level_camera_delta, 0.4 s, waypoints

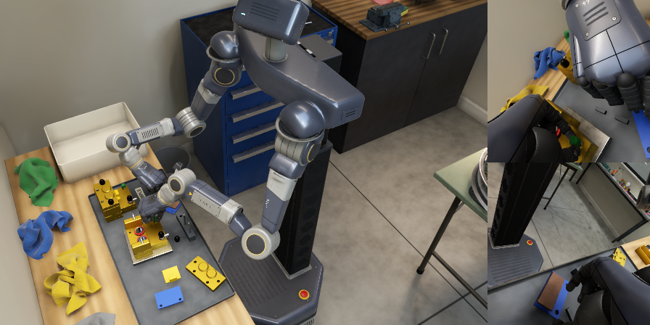R -308 1204 1056, 0 100 0, 91 0 -42, 28, tips 15 17 125, 15 76 126, 6 44 74, -10 40 66, -21 39 60. L -303 1197 931, -2 100 0, 100 2 -3, 1, tips 15 -34 124, 16 -56 125, 6 -44 67, -10 -42 59, -22 -41 54. Base. Camera 1272, 0 71 71, 100 0 0

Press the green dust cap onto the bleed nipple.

R499499500500501500499t500500500i500499500m501500498r500500500l500500500 L500510500500500500499t504475490i505524489m500499497r500499498l500499498 B500500500
